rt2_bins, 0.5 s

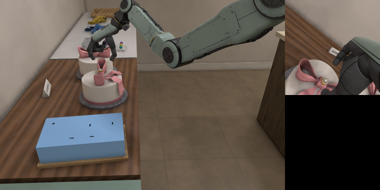R 792 -139 1085, 6 2 -100, 80 60 6, 43, tips 18 13 145, 20 98 145, 8 52 88, -13 49 79. Base. Camera 14 631 1523, 50 -70 -51, -82 -58 -1

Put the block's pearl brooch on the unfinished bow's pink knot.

0 72 138 164 128 128 128 150 130 128 128 128 128 128 128 128 129 128 128 128 128 128 128
